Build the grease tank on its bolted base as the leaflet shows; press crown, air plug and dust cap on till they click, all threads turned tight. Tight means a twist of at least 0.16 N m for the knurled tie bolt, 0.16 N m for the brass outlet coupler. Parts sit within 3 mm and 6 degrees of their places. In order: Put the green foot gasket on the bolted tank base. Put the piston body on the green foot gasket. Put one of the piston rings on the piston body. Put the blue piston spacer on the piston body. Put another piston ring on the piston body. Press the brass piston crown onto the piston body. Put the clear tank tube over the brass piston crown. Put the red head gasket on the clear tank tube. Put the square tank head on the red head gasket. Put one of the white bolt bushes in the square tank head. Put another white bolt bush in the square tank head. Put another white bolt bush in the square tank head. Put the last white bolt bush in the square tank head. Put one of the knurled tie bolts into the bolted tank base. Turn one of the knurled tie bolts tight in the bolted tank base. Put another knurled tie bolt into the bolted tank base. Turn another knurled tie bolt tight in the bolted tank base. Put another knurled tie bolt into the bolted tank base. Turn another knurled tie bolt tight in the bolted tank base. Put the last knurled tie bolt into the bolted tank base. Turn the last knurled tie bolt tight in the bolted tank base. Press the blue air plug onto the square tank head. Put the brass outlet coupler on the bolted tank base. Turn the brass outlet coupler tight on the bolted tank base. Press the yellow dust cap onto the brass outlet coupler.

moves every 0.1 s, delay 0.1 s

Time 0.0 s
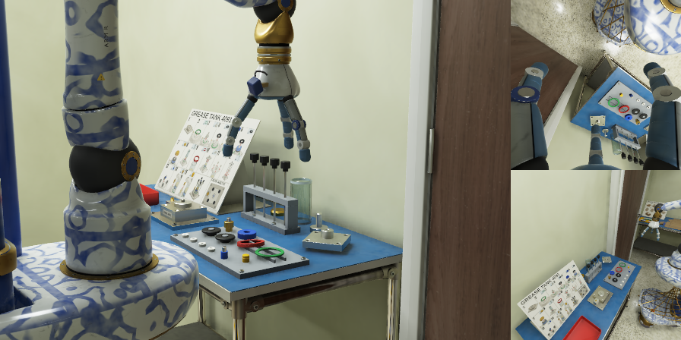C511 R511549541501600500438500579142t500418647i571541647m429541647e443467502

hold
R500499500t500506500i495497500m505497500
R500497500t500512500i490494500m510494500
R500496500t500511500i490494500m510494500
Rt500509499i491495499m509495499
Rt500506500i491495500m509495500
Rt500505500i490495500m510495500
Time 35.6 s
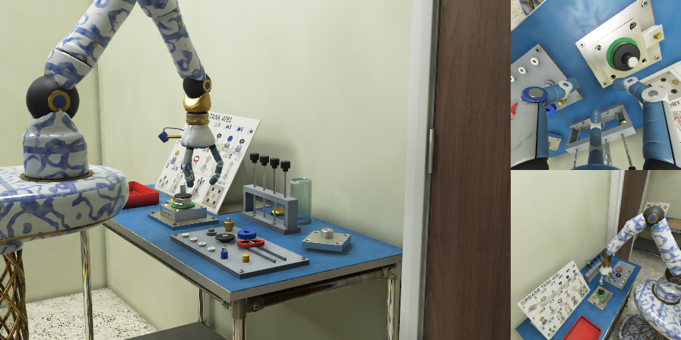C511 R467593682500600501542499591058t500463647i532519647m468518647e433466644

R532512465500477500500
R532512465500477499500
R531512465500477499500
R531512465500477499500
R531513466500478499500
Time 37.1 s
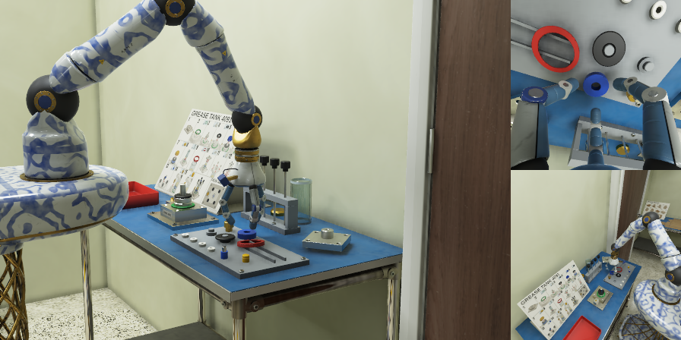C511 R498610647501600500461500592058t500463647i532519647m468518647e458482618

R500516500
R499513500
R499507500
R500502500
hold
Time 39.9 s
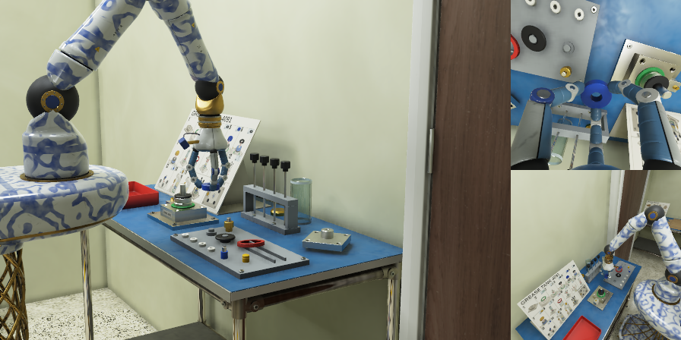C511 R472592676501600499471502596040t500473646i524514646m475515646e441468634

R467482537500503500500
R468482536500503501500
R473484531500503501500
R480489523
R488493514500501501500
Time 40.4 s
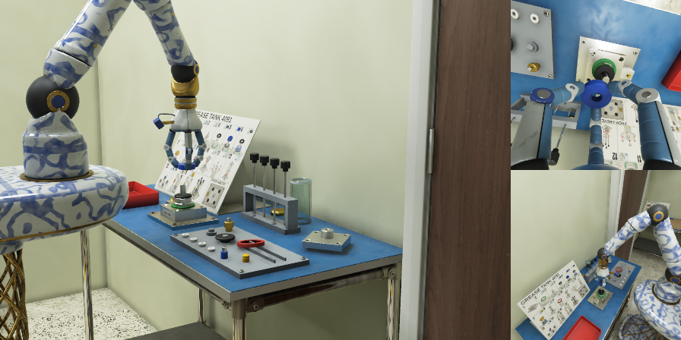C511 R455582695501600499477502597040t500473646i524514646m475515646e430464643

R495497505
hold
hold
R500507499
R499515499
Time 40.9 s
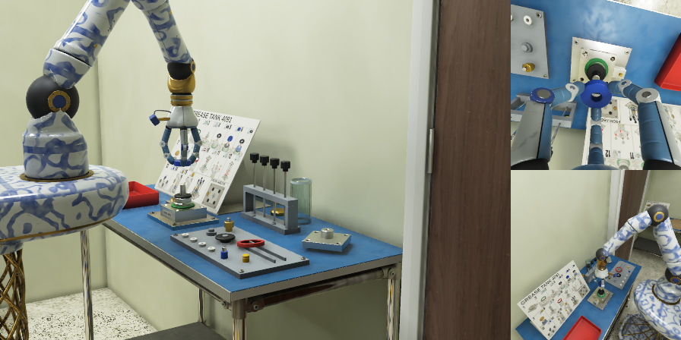C511 R453582698500600498478502597040t500473646i524514646m475515646e429464644

R499520499
R499523500
R500519500
R500514499
R500510500
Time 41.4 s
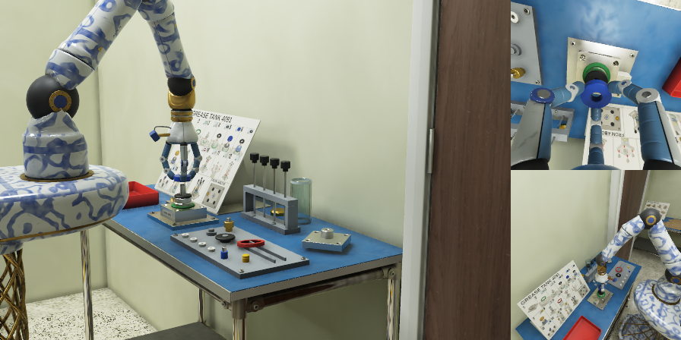C511 R453593697500600498478502597040t500473646i524514646m475515646e433468649

R500507500
R500504500
hold
hold
hold
R500507500
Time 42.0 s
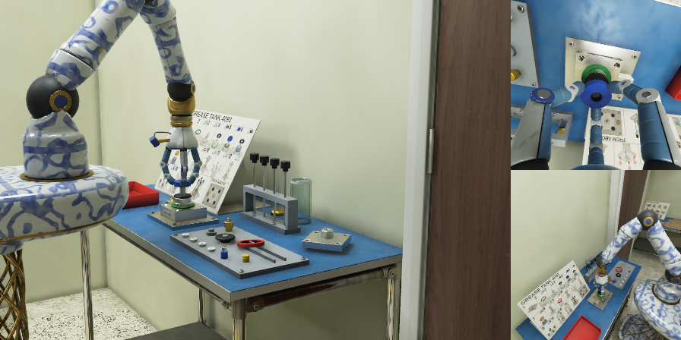C511 R453595697500600499477501597040t500473646i524514646m475515646e435470651

R500514500
R500515500
R500512499
R500506499
R500501500
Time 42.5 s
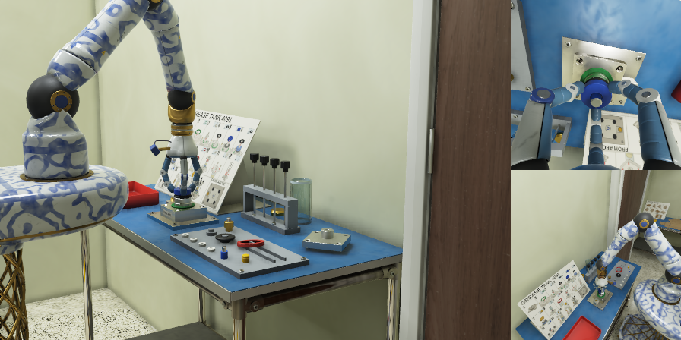C511 R453602697500600498477502597040t500473646i524514646m475515646e437473654

hold
hold
R500500500500501499500t500505499i493496498m507496498
Rt500501500i499500500m501500500
R500500500500500500500t500499500i501501500m499500500
R500499500500499501500t500499500i501501500m499501500
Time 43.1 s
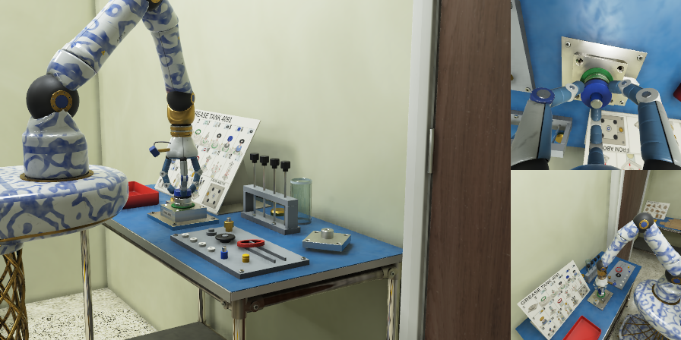C511 R453602697501600499478501598042t500472647i525515647m475515646e436473654

R500492500t500498500i502501500m498501500
R501485497500501500500t500497500i502501500m498501500
R504486483500503499500t500492500i506503500m494503500
R507493467500505500500m495502500
R509501457500506500500
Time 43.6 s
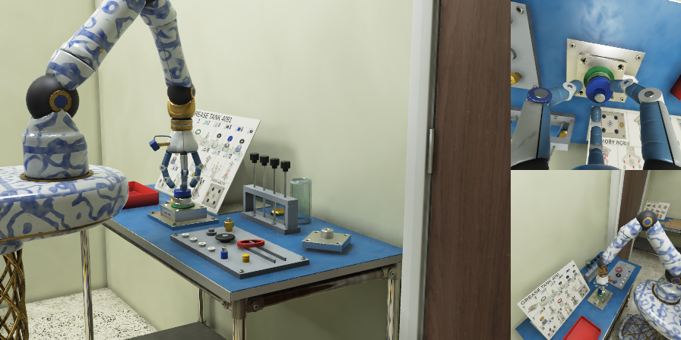C511 R453597694501600499480501598050t500468647i528517647m471517647e435470650

R511508452500507500500
R513510452500507500500
R516511453500507500500
R521512454500508500500
R525512456499508500500
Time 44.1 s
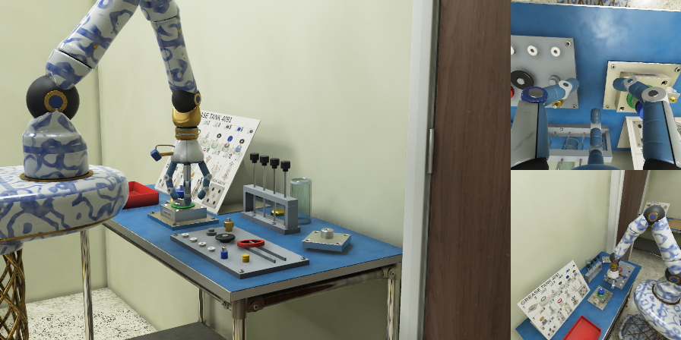C511 R460601669501600500492500600059t500463647i532519647m468518647e437467638

R529512459499507500500
R532511462500507500500
R533511465500507500500
R532510468500506499500
R525508475500505499500
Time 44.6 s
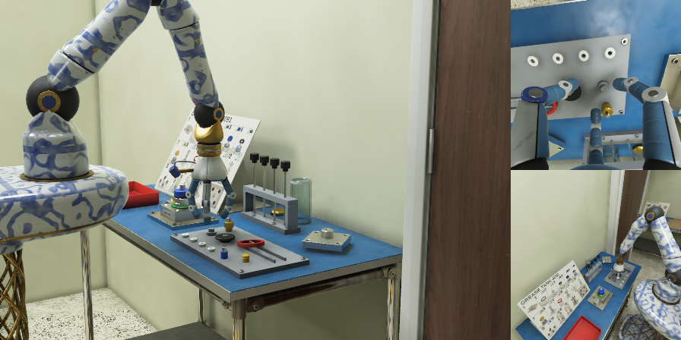C511 R476608646500600500507500600059t500463647i532519647m468518647e448472625

R517505482500504499500
R509503491
hold
hold
hold
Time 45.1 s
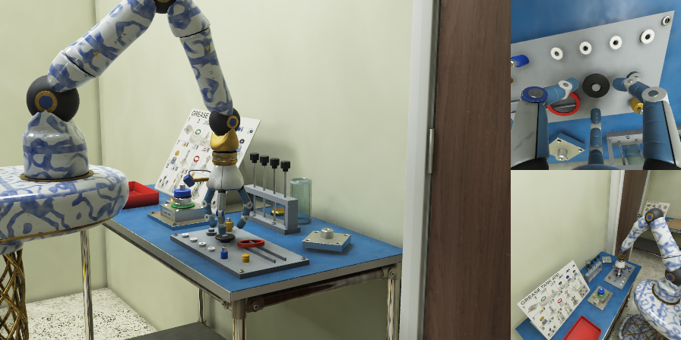C511 R485610638501600500512500599059t500463647i532519647m468518647e452476620

R500507499
R500514499
R500515499
R499512499
R499507500500500500500
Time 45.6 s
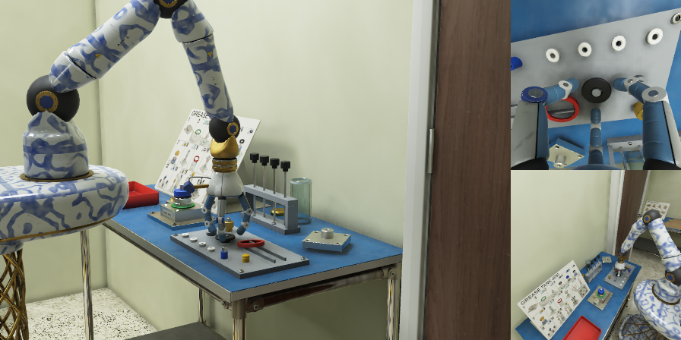C511 R485615637501600500512500599059t500463647i532519647m468518647e455479621

hold
hold
hold
Rt500506500i495497500m505498500
hold
Rt500506500i495497500m504498500
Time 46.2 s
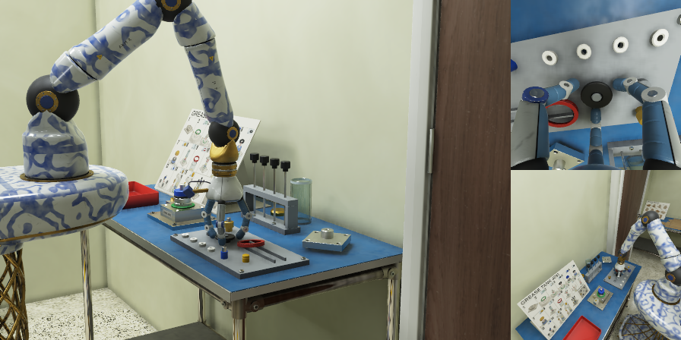C511 R484617637501600500512500599054t500466647i530517647m470518647e456480622

Rt500506500i495497500m504497500
Rt500506500i495497500m504497500
Rt500501500i499499500m501499500
Rt500504498i495497498m505497498
Rt500507497i491494496m509495496
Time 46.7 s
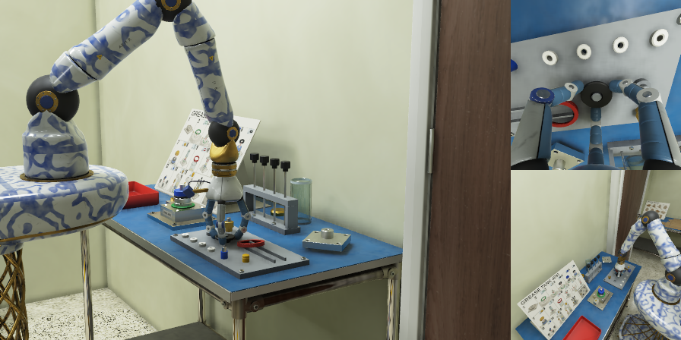C511 R484617637501600500512500599046t500470647i526515647m472516647e456480622

Rt500510496i488493495m512493495
Rm511494496
R500496500
R500490500
R498484504
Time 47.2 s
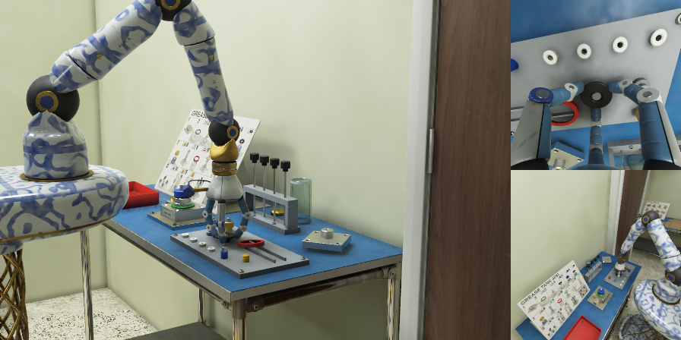C511 R484616637501600500512500599043t500472646i525515646m474515646e456480622

R495481511
R489479521
R484479531
R480480537
R479481540
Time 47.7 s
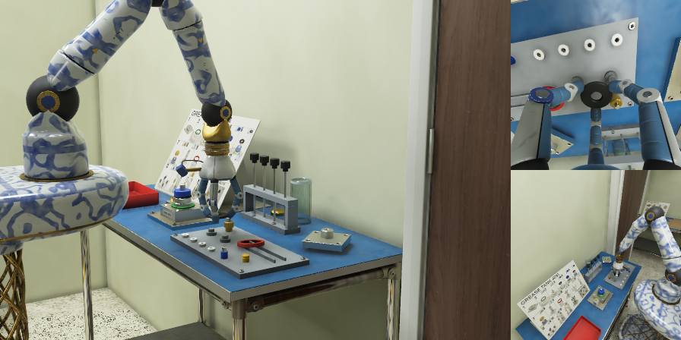C511 R479605648501600500512500599043t500472646i525515646m474515646e448472625

R478482540
R479483539
R479483540e486494513
R479483541500500501500
R480482540
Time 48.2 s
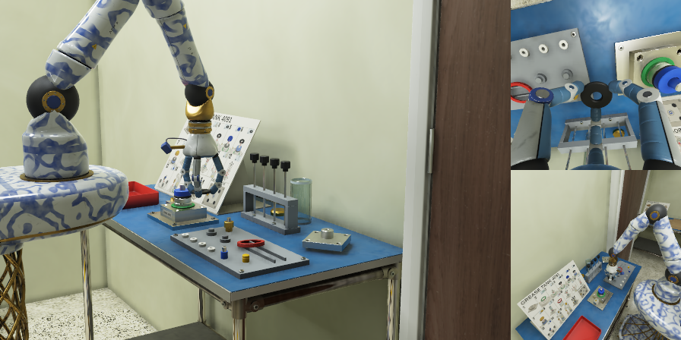C511 R467595671501600500513500599043t500472646i525515646m474515646e438466635

R479483540
R479483539
R480484537
R483486532
R488490523
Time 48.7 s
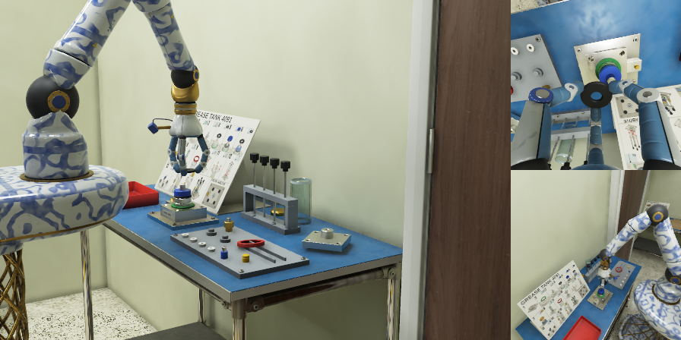C511 R455586693501600499513500599043t500472646i525515646m474515646e430464643

R493494514
hold
R499499501
hold
hold
R500507499
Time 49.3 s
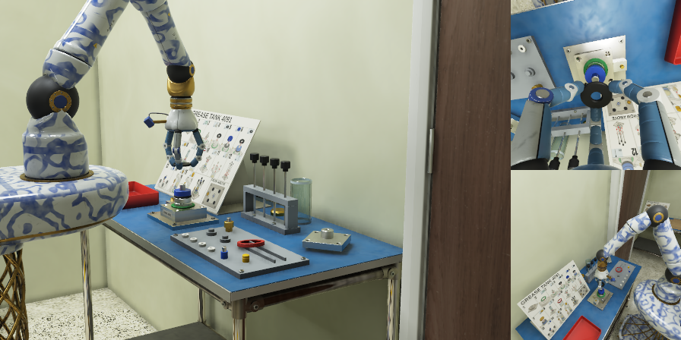C511 R453583698501600500513500599043t500472646i525515646m474515646e428464646

R500515498
R500520498
R499522499
R499519500
R500514499
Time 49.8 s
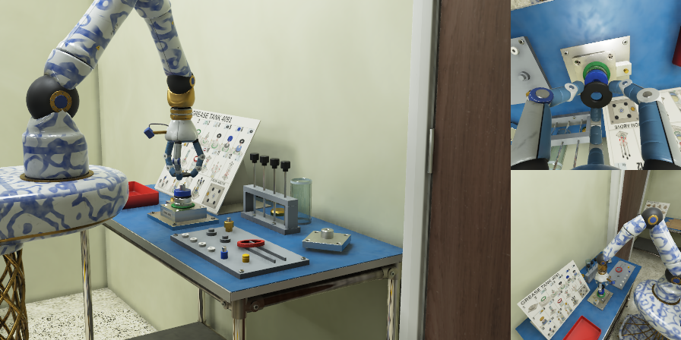C511 R453592697500600500513500599043t500472646i525515646m474515646e432468649

R500510499
R500508500
R500504500
Ri489492495m511495496
hold
